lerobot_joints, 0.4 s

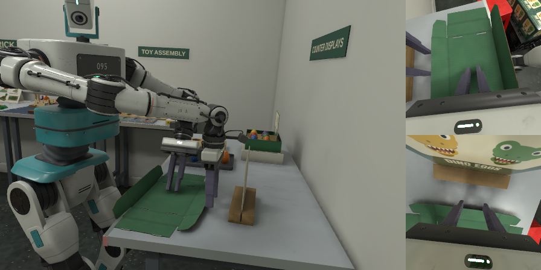R joints 81 -1 -95 46 85 -80 37, 575 -11 805, 3 -1 -100, 19 -98 1, 60. L joints 61 37 -81 107 72 -57 -13, 427 11 798, 10 -51 -85, -98 -18 0, 18. Torso joints 341. Base. Camera 847 -767 1200, -37 90 -24, 92 39 5
{"right_j1.pos": 80.8, "right_j2.pos": -1.1, "right_j3.pos": -94.6, "right_j4.pos": 46.2, "right_j5.pos": 84.9, "right_j6.pos": -79.7, "right_j7.pos": 37.3, "right_grip.pos": 47, "left_j1.pos": 60.6, "left_j2.pos": 37.5, "left_j3.pos": -81.5, "left_j4.pos": 107.0, "left_j5.pos": 72.0, "left_j6.pos": -56.8, "left_j7.pos": -13.3, "left_grip.pos": 14, "t1.pos": 340.6, "forward.pos": 0.0, "left.pos": 0.0, "turn_left.pos": 0.0}

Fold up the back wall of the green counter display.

{"right_j1.pos": 81.6, "right_j2.pos": 1.5, "right_j3.pos": -93.8, "right_j4.pos": 50.8, "right_j5.pos": 85.8, "right_j6.pos": -81.6, "right_j7.pos": 38.8, "right_grip.pos": 47, "left_j1.pos": 59.9, "left_j2.pos": 37.0, "left_j3.pos": -82.4, "left_j4.pos": 106.1, "left_j5.pos": 70.4, "left_j6.pos": -56.9, "left_j7.pos": -12.8, "left_grip.pos": 14, "t1.pos": 339.7, "forward.pos": -0.1, "left.pos": 0.0, "turn_left.pos": 0.0}
